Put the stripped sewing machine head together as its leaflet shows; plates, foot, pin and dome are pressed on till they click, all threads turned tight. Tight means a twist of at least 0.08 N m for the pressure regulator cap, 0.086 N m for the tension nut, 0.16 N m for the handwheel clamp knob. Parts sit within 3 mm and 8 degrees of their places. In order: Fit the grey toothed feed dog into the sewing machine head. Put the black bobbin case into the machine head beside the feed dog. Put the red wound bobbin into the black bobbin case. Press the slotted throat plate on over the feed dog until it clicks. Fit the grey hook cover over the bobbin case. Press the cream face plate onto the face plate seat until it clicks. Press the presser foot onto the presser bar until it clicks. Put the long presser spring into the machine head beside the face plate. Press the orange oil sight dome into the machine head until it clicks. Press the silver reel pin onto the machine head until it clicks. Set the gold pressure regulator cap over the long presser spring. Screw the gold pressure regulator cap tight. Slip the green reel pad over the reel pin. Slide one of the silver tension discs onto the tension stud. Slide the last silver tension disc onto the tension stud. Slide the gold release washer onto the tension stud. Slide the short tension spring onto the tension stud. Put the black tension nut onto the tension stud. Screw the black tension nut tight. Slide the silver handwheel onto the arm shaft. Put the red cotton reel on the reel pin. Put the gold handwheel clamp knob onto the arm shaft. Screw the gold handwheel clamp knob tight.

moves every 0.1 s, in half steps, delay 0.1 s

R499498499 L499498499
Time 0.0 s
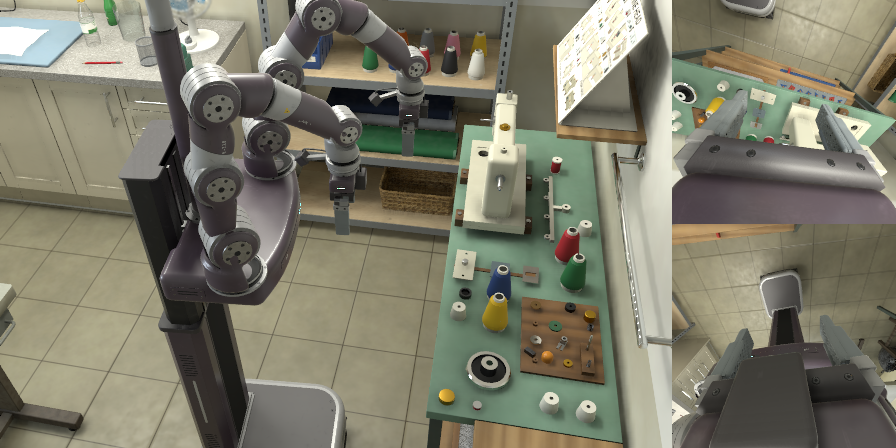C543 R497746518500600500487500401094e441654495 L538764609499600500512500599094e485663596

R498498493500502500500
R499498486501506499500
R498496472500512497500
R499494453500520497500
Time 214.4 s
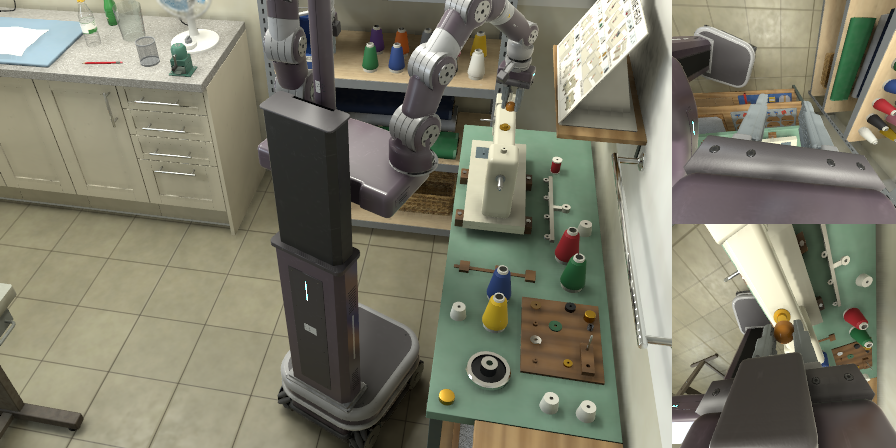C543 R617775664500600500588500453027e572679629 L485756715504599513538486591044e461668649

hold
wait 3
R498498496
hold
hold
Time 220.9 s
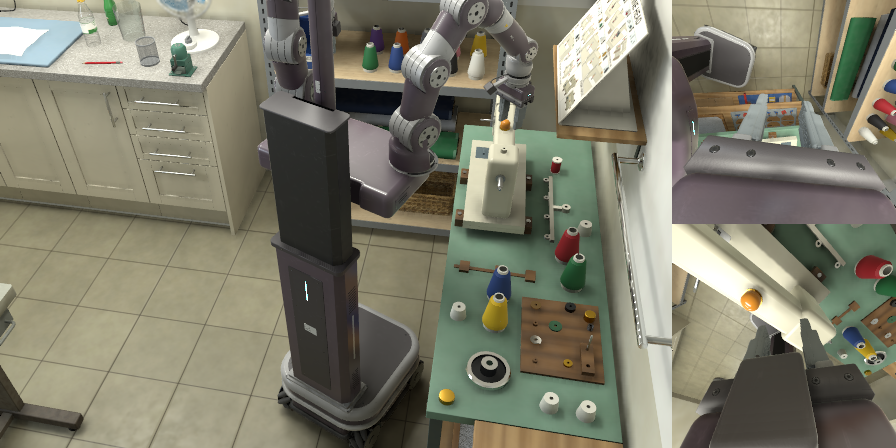C543 R614778646501600502552501415044e567675618 L485756715504599513538487592044e461668649

R496502462500534500500
R496502462500534500500
R496502462500536500500
R496502462501536499500
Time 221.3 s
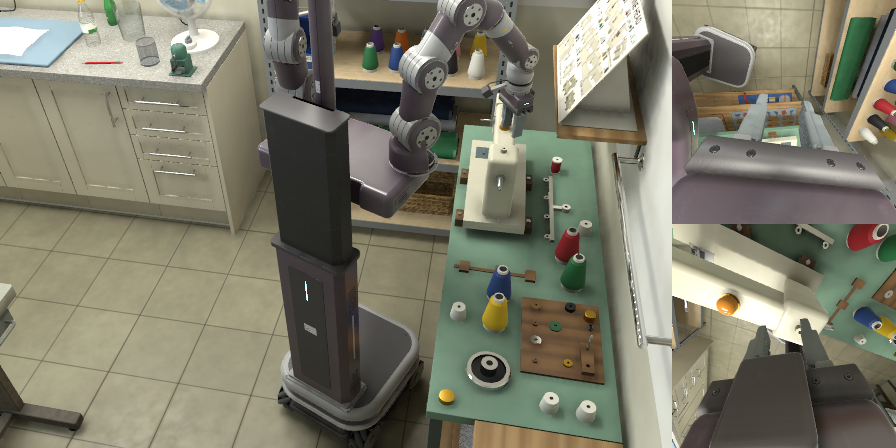C543 R613779637501600502527502404044e566674614 L485756715504599513538486592044e461668649

R496504462501536499500
R498504460501536499500
R496504462500536500500
R496506462500536500500
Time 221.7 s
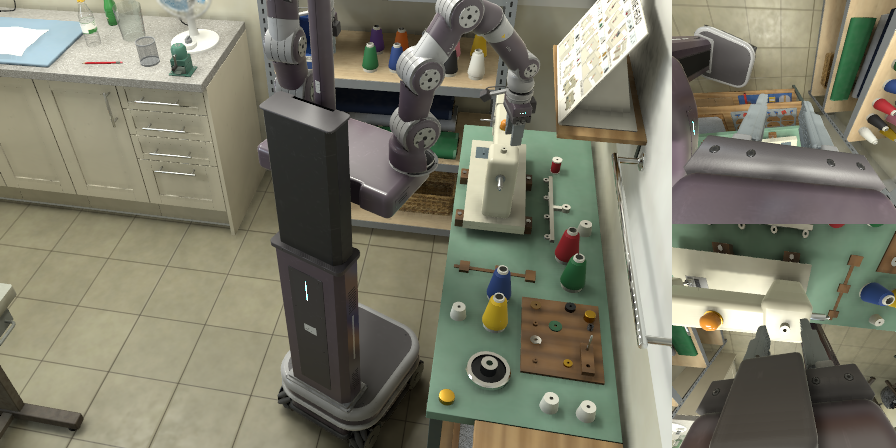C543 R613780629503600503500503400044e564673611 L485756715504599513538486592044e461668649

R498506463499534499500
R499506462500534497500
R498508460501536499500
R498508460500536500500
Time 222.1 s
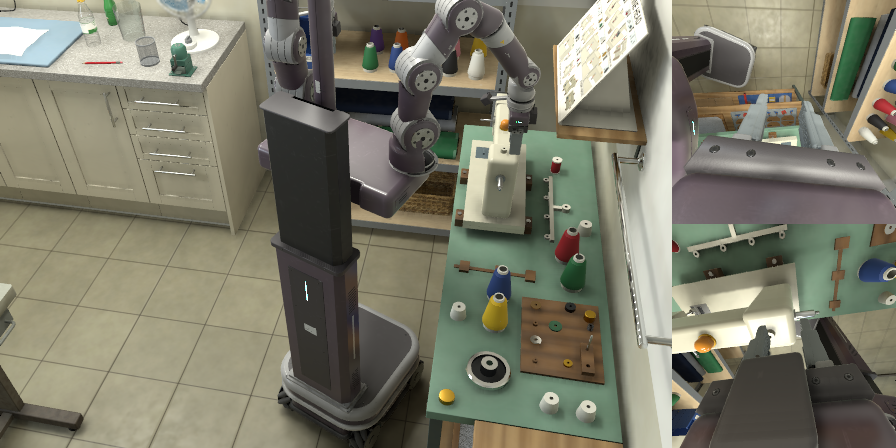C543 R613781622504600502477503403044e564673609 L485756715504599513538486592044e461668649

R499508462500534500500
R501510463500536497500
R501512463500536497500
R499514462500536500500
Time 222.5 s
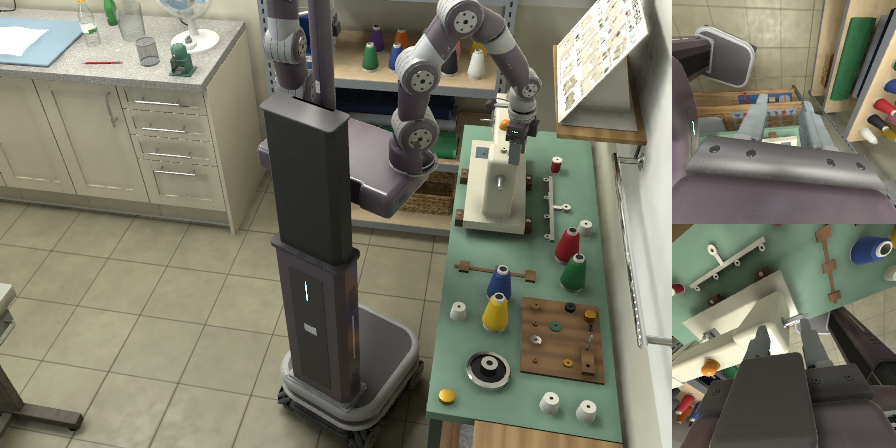C543 R612784613506600502451505413044e564674606 L485756715504599513538486591044e461668649

R499514462500536500500
R502516462500536497500
R503516460500534497500
R503518460499534499500
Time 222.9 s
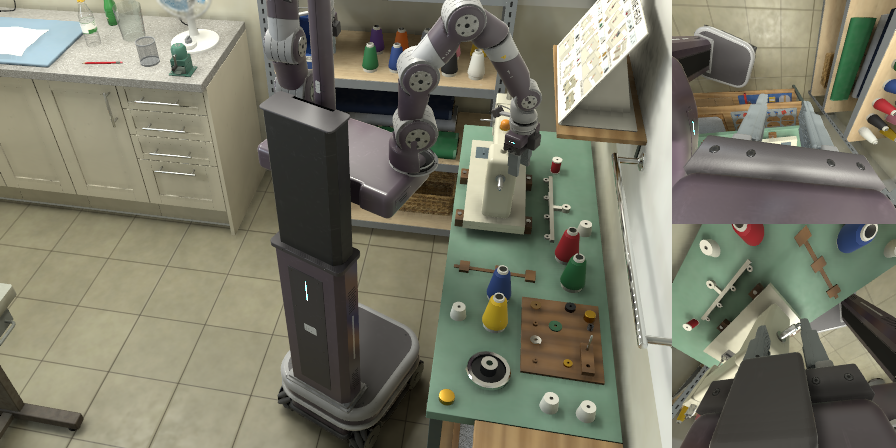C543 R613788604507600501427506432044e567675603 L485756715504599513538486591044e461668649

R505518461500536500500
R506518460501536499500
R507520458500536497500
R507522458500536497500
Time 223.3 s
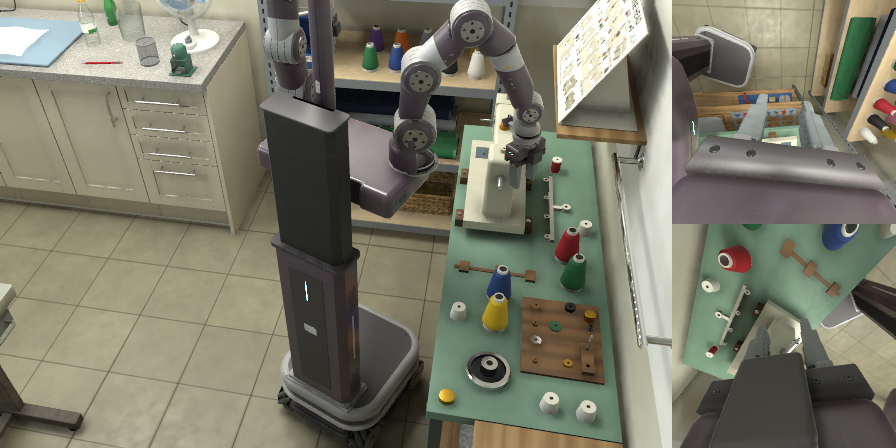C543 R614792595508600500411507455044e571677599 L485756715504599513538486591044e461668649

R507522458501534499500
R507522458501534499500
R507522458499536499500
R510522458499536499500
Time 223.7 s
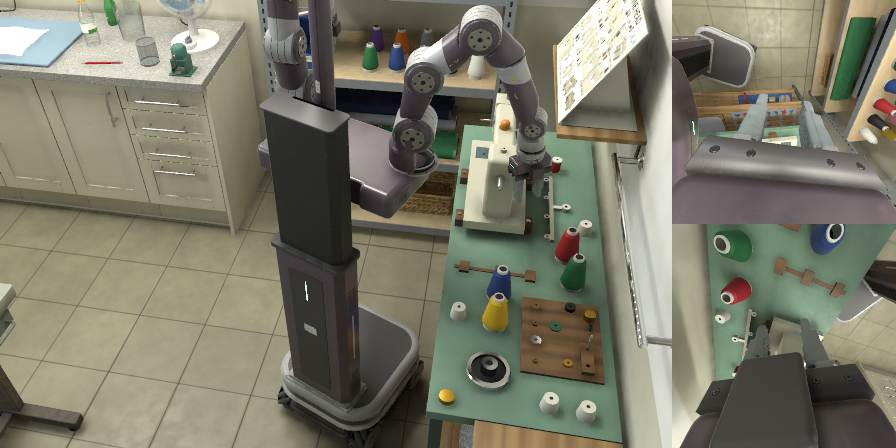C543 R616797587509600499403508477044e575680595 L485756715504599513538486591044e461668649

R512522457501536499500
R512522457501536496500
R512522457500536497503
R512522457501534499500
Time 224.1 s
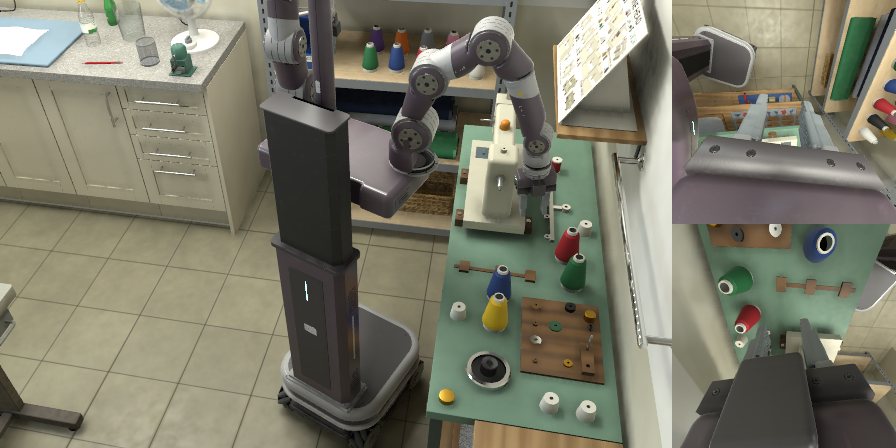C543 R618802577510600498401510504044e580684590 L485756715504599513538486591044e461668649

R513522455503534497500
R514522457501536496500
R514522457500536497500
R514520457501536499500
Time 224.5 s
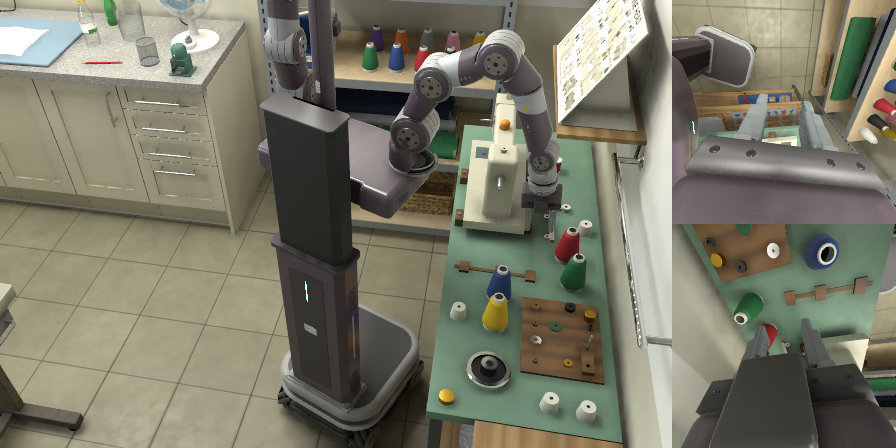C543 R622808566511599497407511534047e586690582 L485756715504599513538486591044e461668649

R514518457503534497500
R514520457501536496500
R514520457501536496500
R517520456501536496500
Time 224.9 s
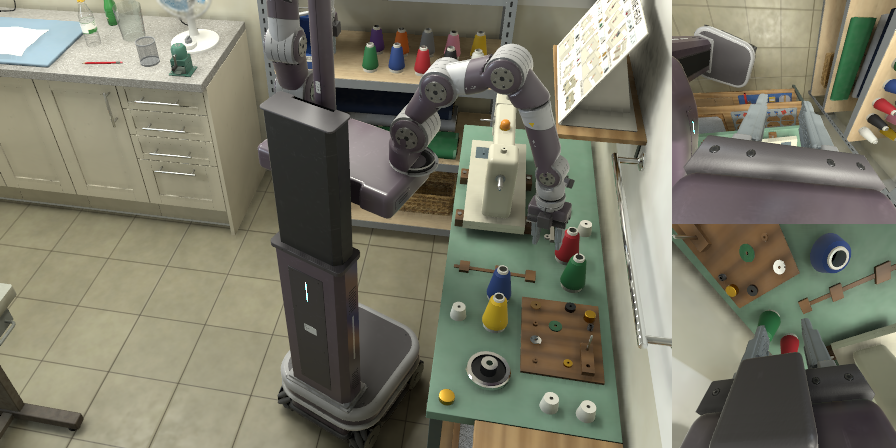C543 R625813556511599496420511558047e589696575 L485756715504599513538486591044e461668649

R517518456502534494500
R514518457504534496500
R516518458503536497500
R516518458501536496500
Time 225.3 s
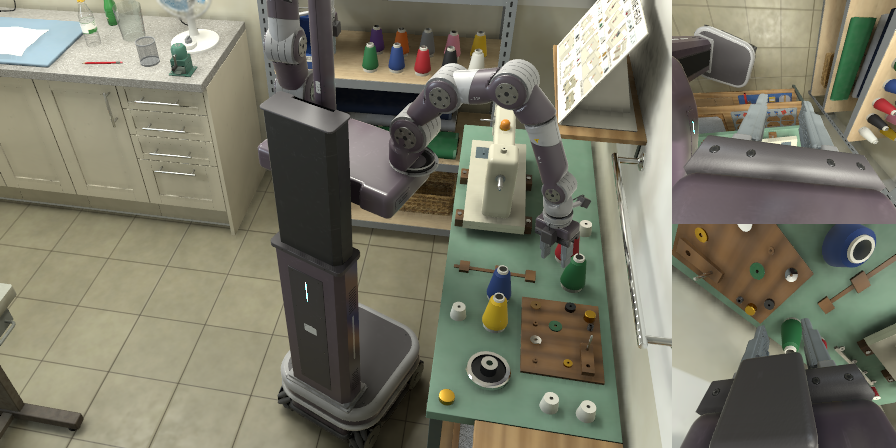C543 R629818546513599496438511578047e592702569 L485756715504599513538486591044e461668649

R516520458502534494500
R516518458502534494500
R516518455502536494500
R516518455502536494500
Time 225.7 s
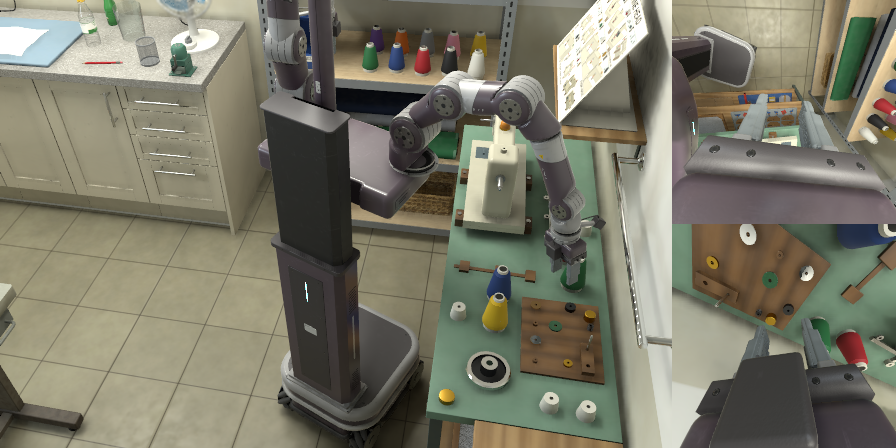C543 R633822537515599494462511592047e593708563 L485756715504599513538486591044e461668649

R516518458502534494500
R516516458502534494500
R516518458502536494500
R516518458504536493500
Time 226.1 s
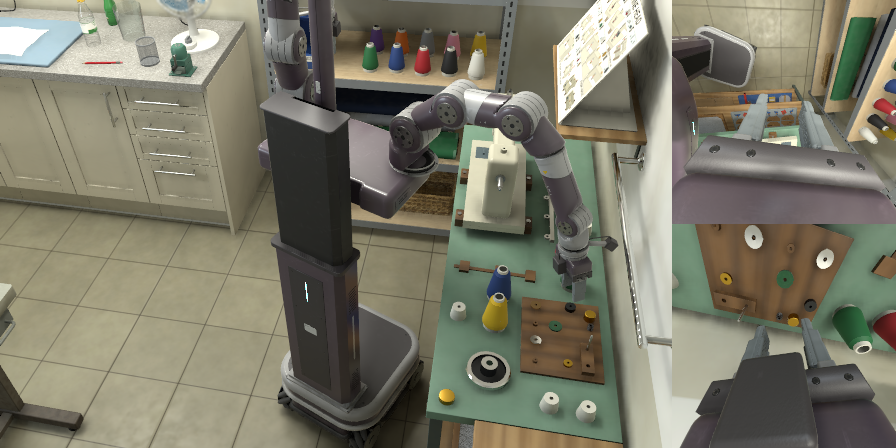C543 R636827527517598493488509599047e595715558 L485756715504599513538486591044e461668649

R516516458504534493500
R517516456502534494500
R516516458501534493500
R516516458502534491500
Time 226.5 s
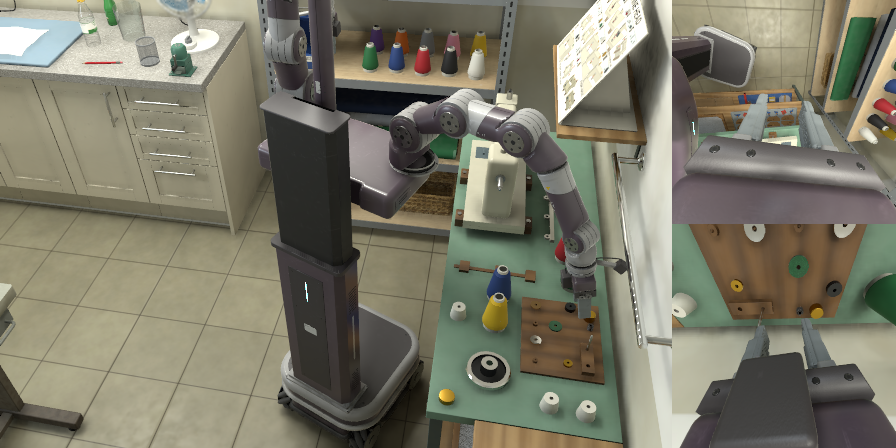C543 R640830518519598492512506599047e595721554 L485756715504599513538486591044e461668649

R515516459504534493500
R513514464502532494500
R511510470502526494500
R509506478501518496500
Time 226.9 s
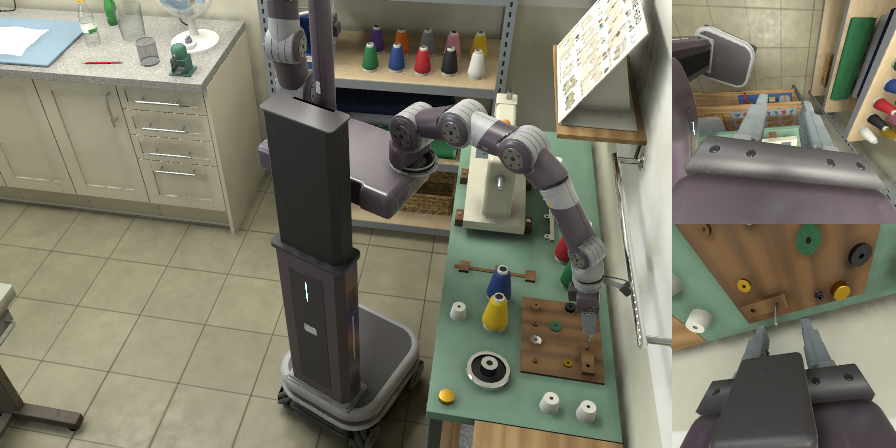C543 R643834509521597489537502593047e596729550 L485756715504599513538486591044e461668649

R505504488500512497500
R502502494500508497500
R501498496
hold
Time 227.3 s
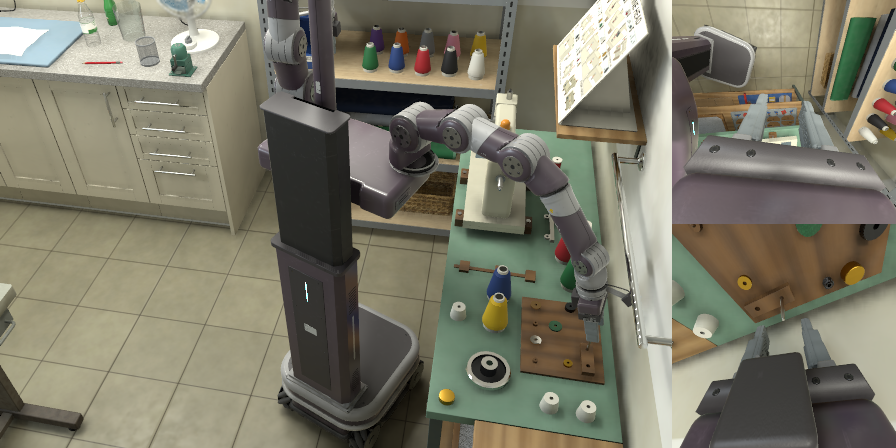C543 R645836505522597488547500588047e596733549 L485756715504599513538486591044e461668649

R499498501
hold
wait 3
R499498504
hold
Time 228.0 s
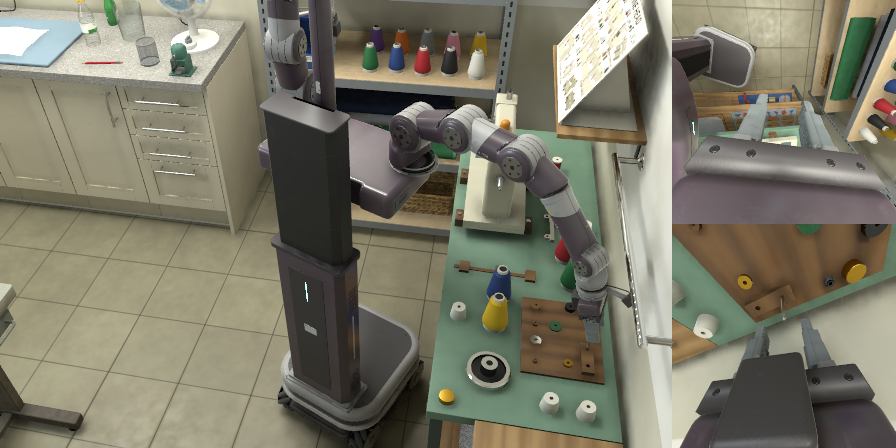C543 R645836505523597488547500588047e596733549 L485756715504599513538486591044e461668649

R499498504
hold
hold
R500504503500500500479
R501514501500500500473
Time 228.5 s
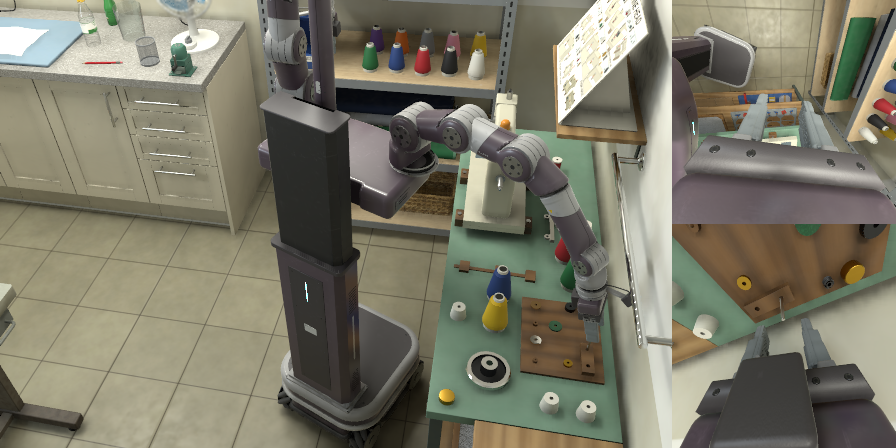C543 R645836505523597488547500588047e596733549 L485756715504599513538486591044e461668649

R501522501
R500524500
R499524501
R499520501
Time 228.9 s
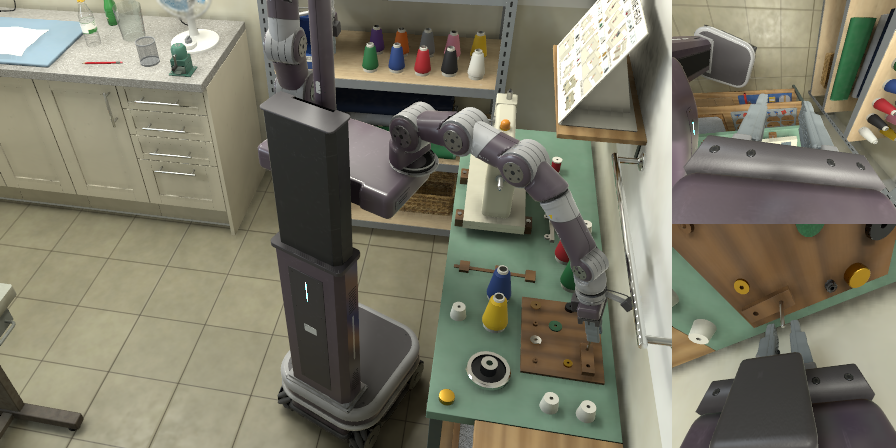C543 R645841505522597488547500588020e596737548 L485756715504599513538486591044e461668649

R497516503
R499510501
hold
hold
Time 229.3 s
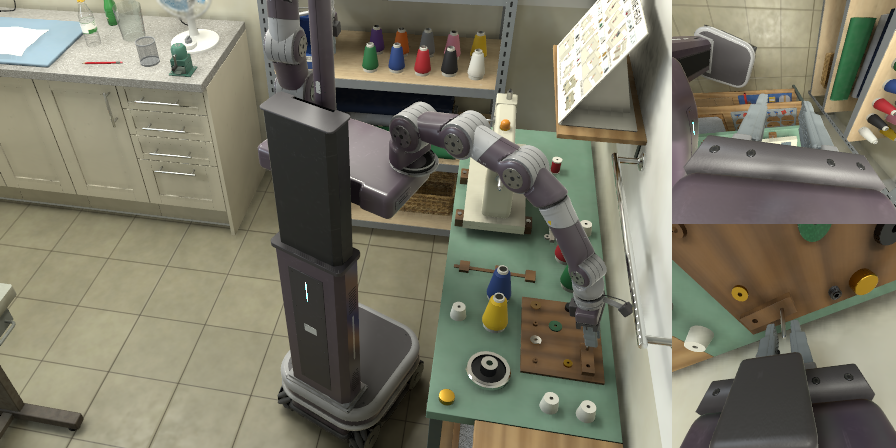C543 R645845505522597488547500588020e597741548 L485756715504599513538486591044e461668649

hold
R499498501499502499480
hold
hold
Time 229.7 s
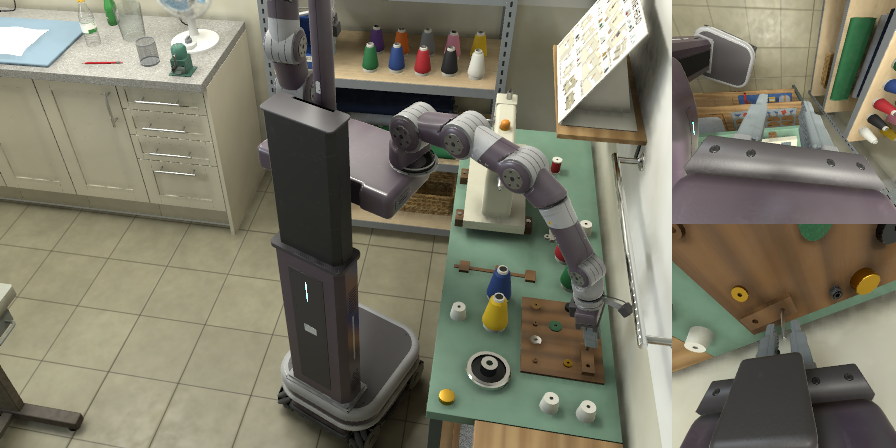C543 R645845505523596487548500588005e597740548 L485756715504599513538486591044e461668649

hold
R499492501
R499482501
R497472503
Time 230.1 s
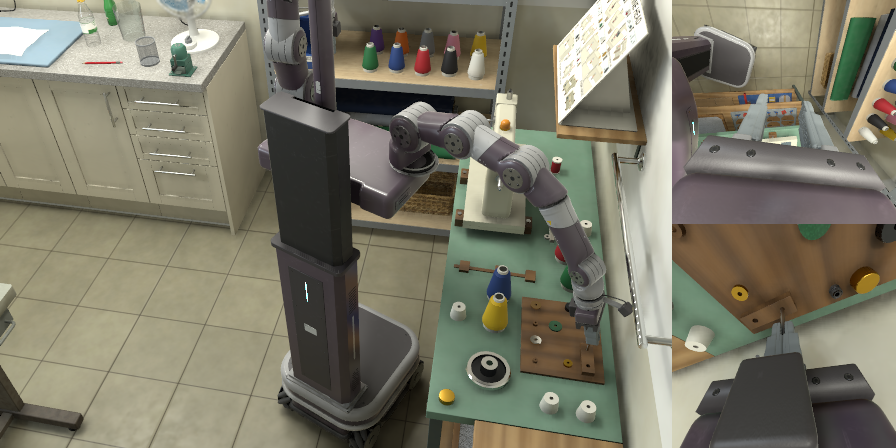C543 R645843505523596487548500588004e597739548 L485756715504599513538486591044e461668649

R499468504
R500470503
R499478501
R499486501
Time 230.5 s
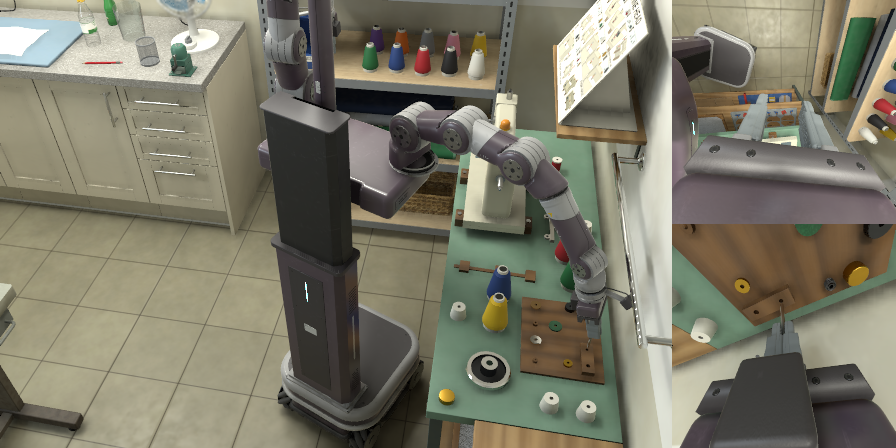C543 R645838505523596487548500588004e596734549 L485756715504599513538486591044e461668649

hold
hold
hold
R495492512499494501500
R486484525500488503500
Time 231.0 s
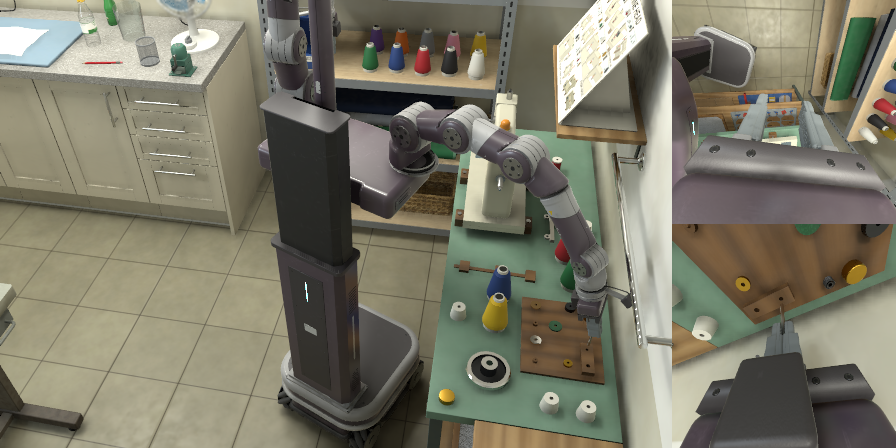C543 R645837505523596487548500588004e596733549 L485756715504599513538486591044e461668649

R476470545499482504500
R467458564499474507500
R461450577499468507500
R457450582501466508500
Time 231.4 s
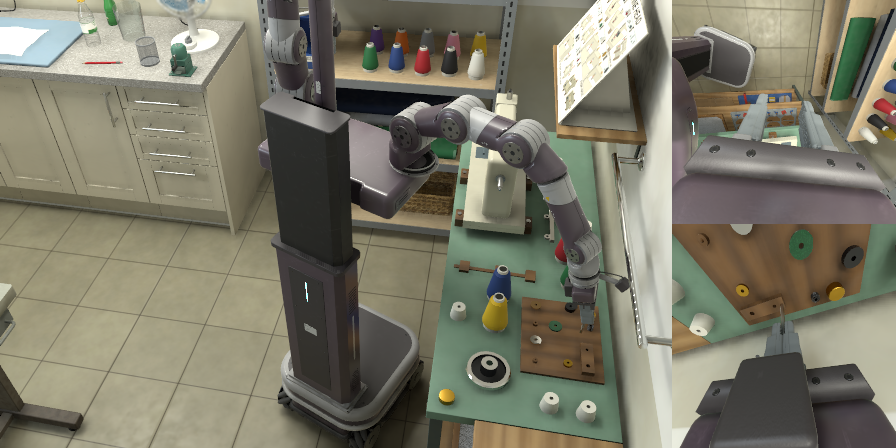C543 R641831514522597489535503594004e595723553 L485756715504599513538486591044e461668649

R454448585501464508500
R454448585499464507500
R453448586499464507500
R453450586499464507500
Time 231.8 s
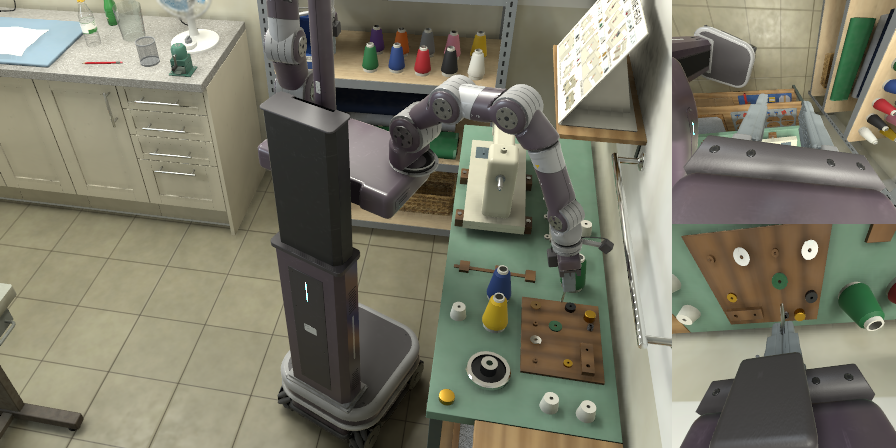C543 R631821532519598493510506599004e590706562 L485756715504599513538486591044e461668649

R453450586498464506500
R453452586498464506500
R454454585499464504500
R454454585499464504500
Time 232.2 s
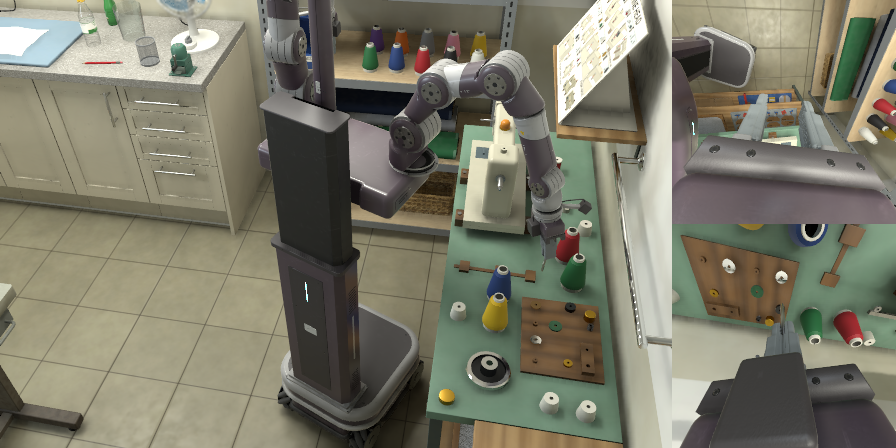C543 R620809552517598495479509597004e581690576 L485756715504599513538486591044e461668649

R456454586499462504500
R457456585500462503500
R460458582500464500500
R462460579500464500500
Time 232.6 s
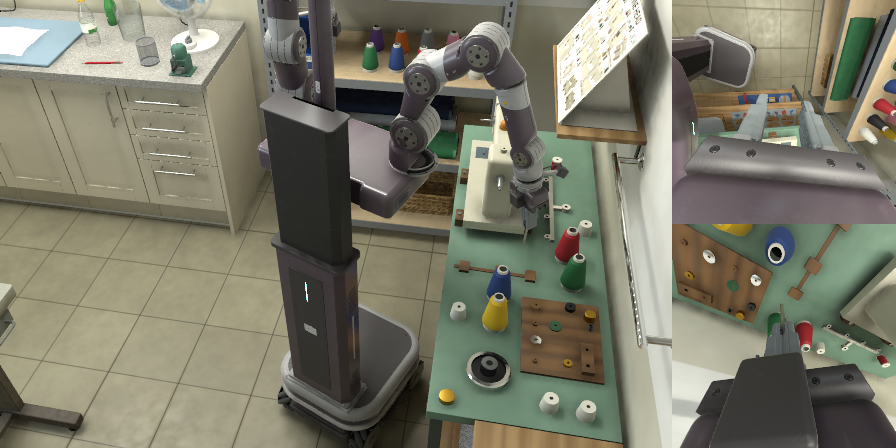C543 R612800568516599497456510589004e574682586 L485756715504599513538486591044e461668649

R466462577501464501500
R471462575504464501500
R476462572504462501500
R483462570504462501500
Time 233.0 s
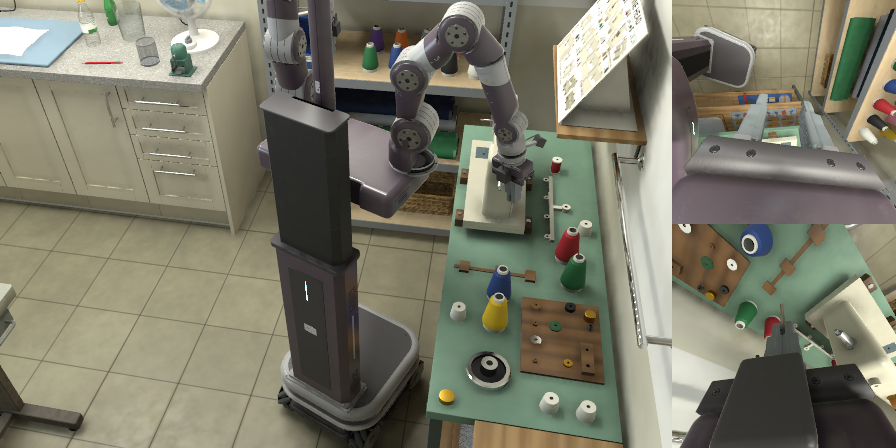C543 R605792585517599501434510575004e562675596 L485756715504599513538486591044e461668649

R490464566504464501500e467484522
R497464564507464501500e478480515 Le500496503
R502462561509464502500
R506464559509464502500
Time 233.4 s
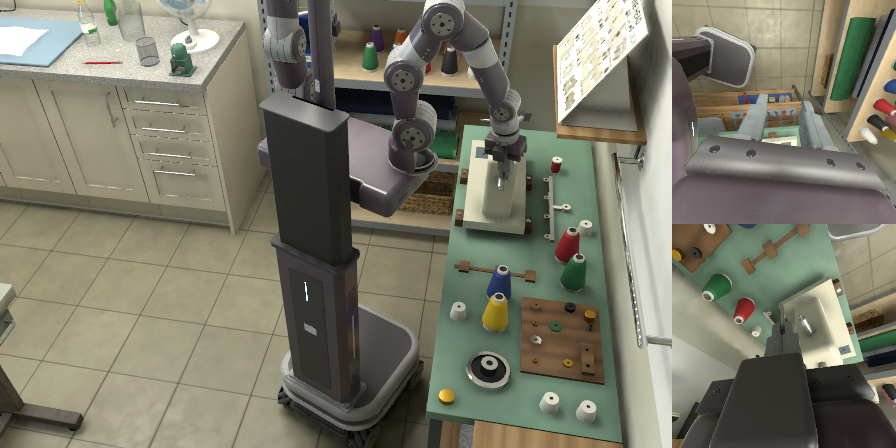C543 R602784601514599509414508551004e553671602 L485756715504599513538486591044e461667650

R509462559509464502500
R509462562509464502500
R511462560509464502500
R514464560510464504500
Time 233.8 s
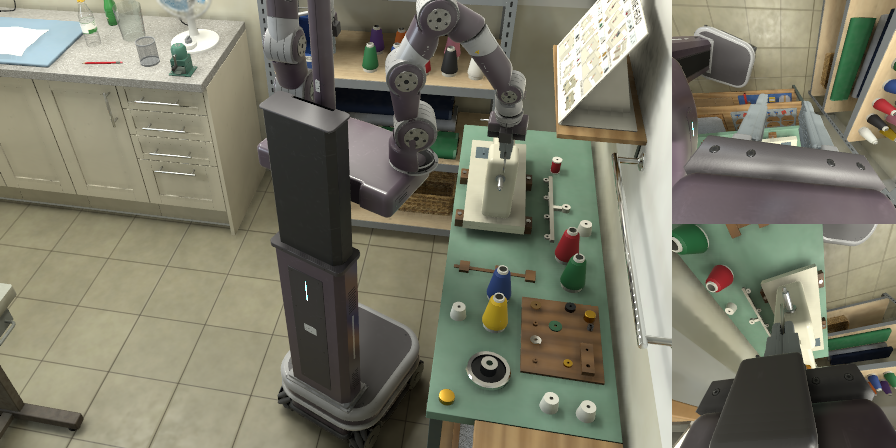C543 R604777612510598516405505530004e551670603 L485756715504599513538486591044e461667650

R513466557509468505500
R512470553507470504500
R511476542507476501500
R508482531507482501500
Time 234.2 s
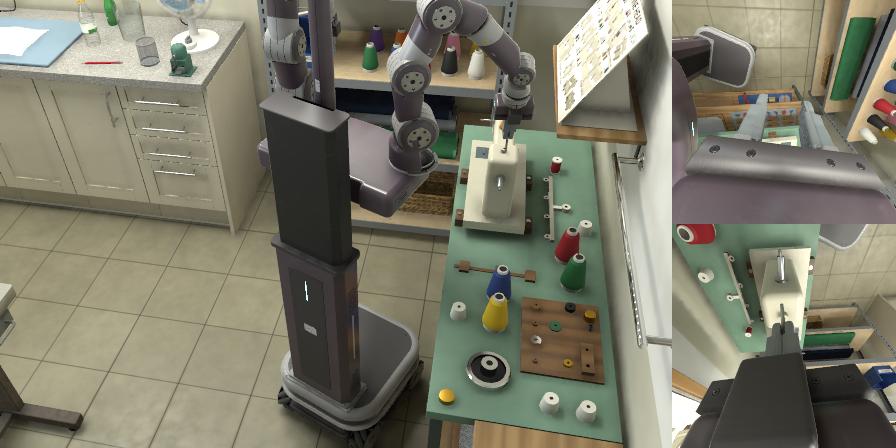C543 R607770624502597523400501506004e552669605 L485756715504599513538486591044e461667650

R505488518504490501500
R502494510501494501500
R500496506
hold
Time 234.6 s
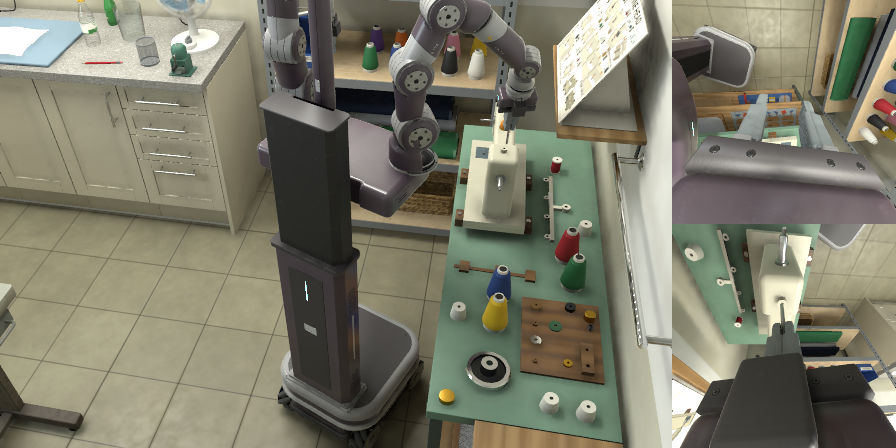C543 R608767628499597525400500496004e554669605 L485756715504599513538486591044e461667650

R500498500
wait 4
R500500497
hold
hold
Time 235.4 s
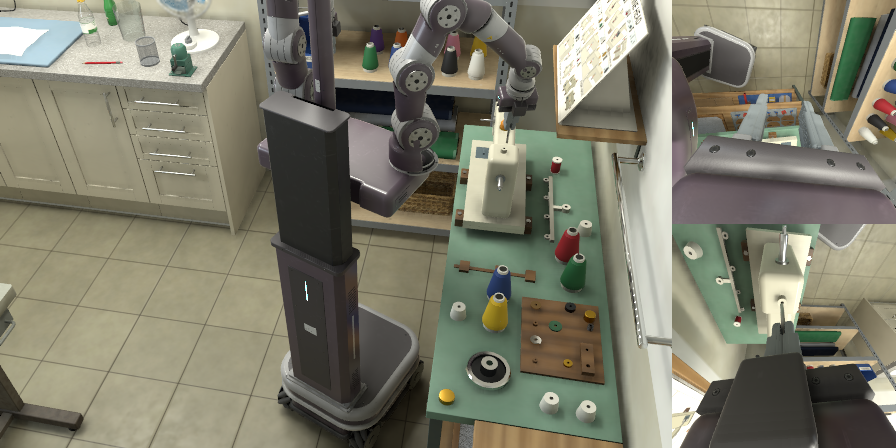C543 R608767628499597526400500496004e554669605 L485756715504599513538486591044e461667650

hold
R498508509
R498518517
R500524521
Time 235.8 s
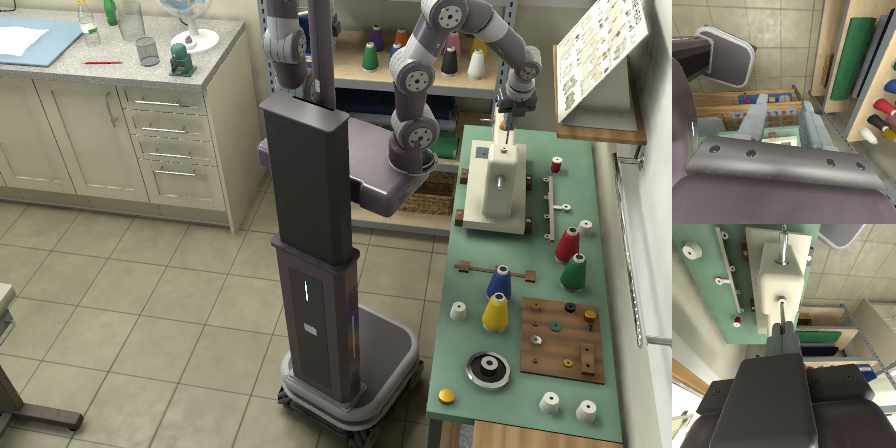C543 R608769630499597525400500496004e556670606 L485756715504599513538486591044e461667650

R500524521
R500520516501500499500
R499512507
R497504500
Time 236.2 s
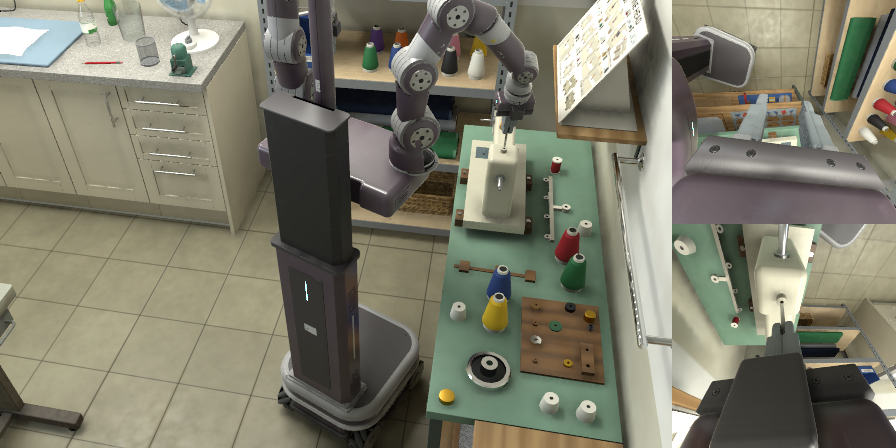C543 R608774633499597526400500496004e559671607 L485756715504599513538486591044e461667650

hold
hold
R500500500
hold
R500502500
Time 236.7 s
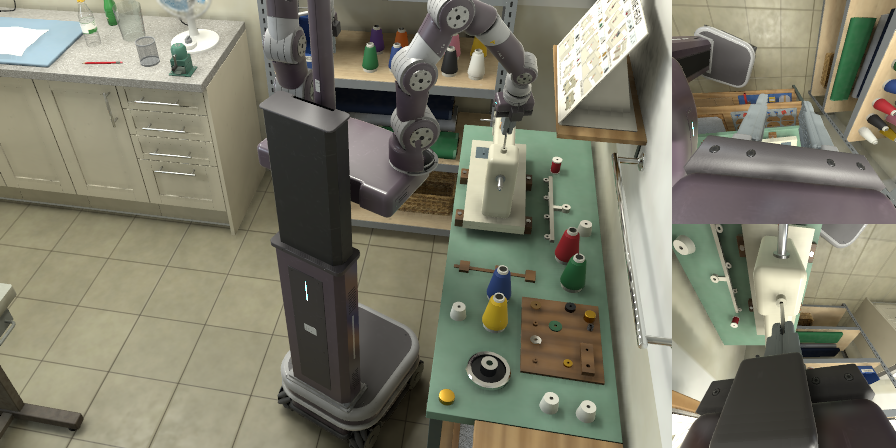C543 R608774633499597526400500496004e559671607 L485756715504599513538486591044e461667650

R500504500
R500506500
R500506500
hold
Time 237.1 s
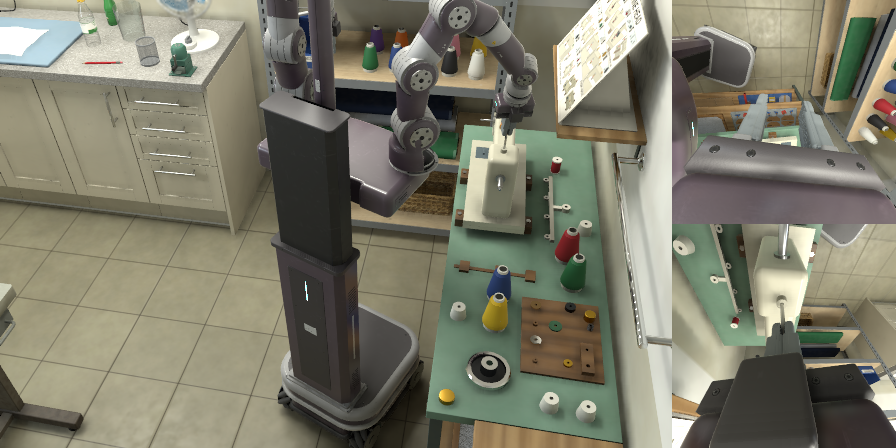C543 R608775633499597526400500496004e560671607 L485756715504599513538486591044e461667650

hold
hold
R500504500
R500510500
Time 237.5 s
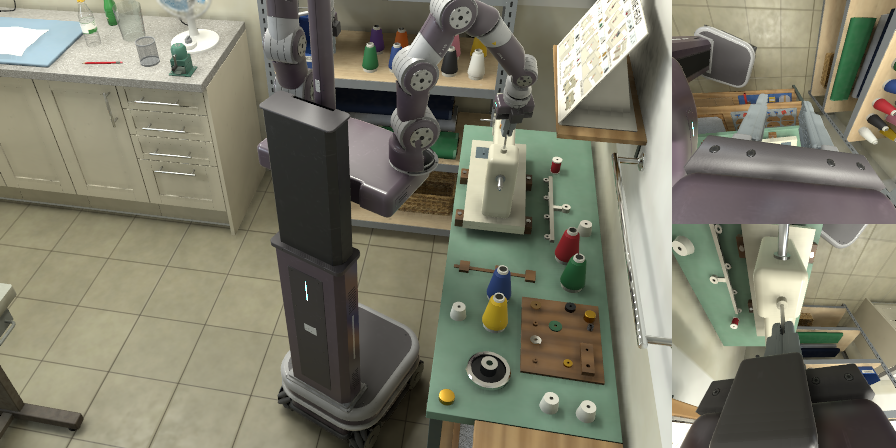C543 R608776633499597526400500496004e560672608 L485756715504599513538486591044e461667650

R500512500e514500502
R499512501e514500502
R499514501
R499518501
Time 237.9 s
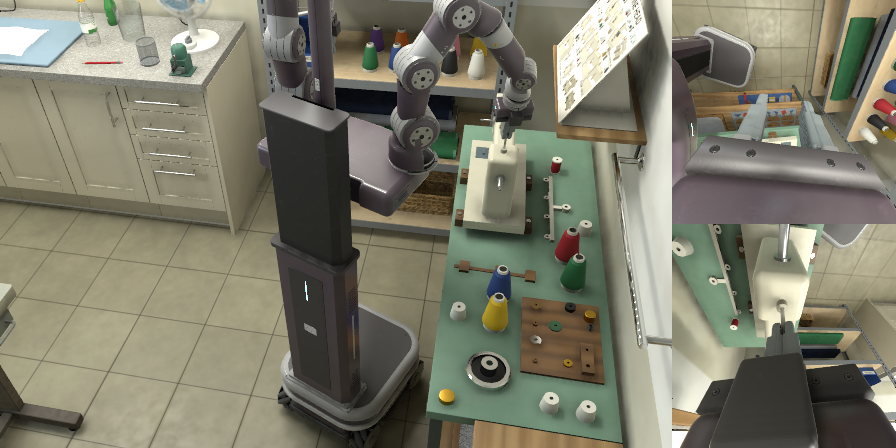C543 R608778633499597526400500496004e562671608 L485756715504599513538486591044e461667650

R500520503
R500524503
R500526503
R500528503
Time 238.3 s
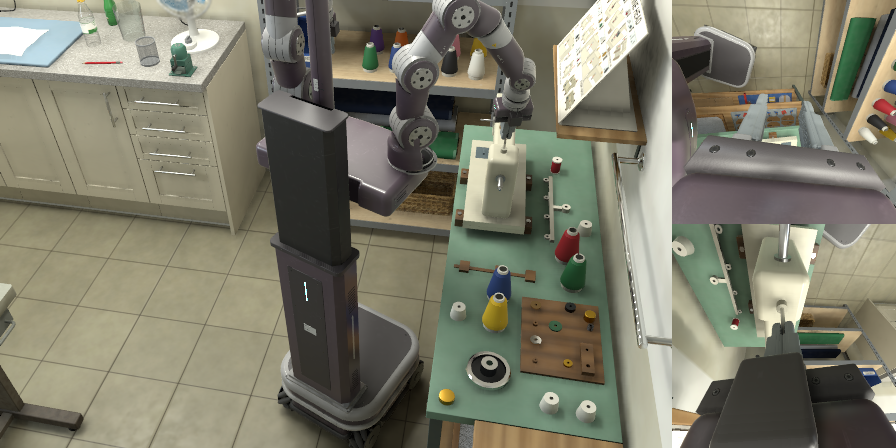C543 R608778633500597526400501496004e563672608 L484756715504599513538486591044e461667650

hold
hold
R501518501
R500508500
R500502500
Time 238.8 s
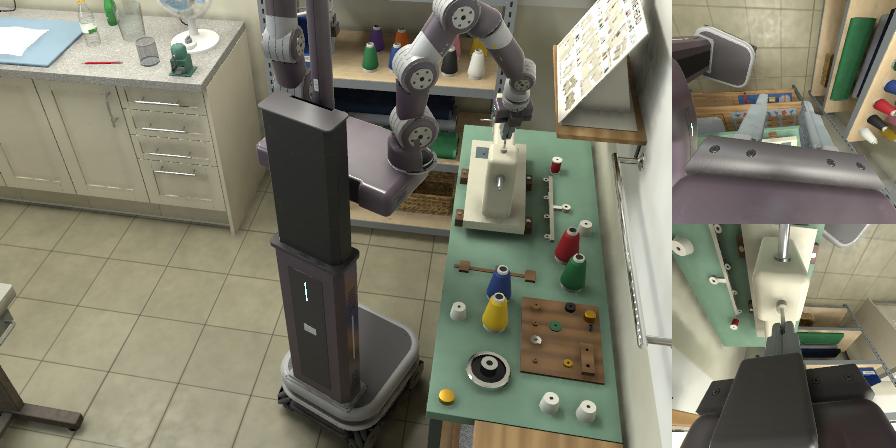C543 R608778633499597526400501496004e563672608 L484756715504599513538486591044e461667650

R500496500
hold
hold
hold
hold
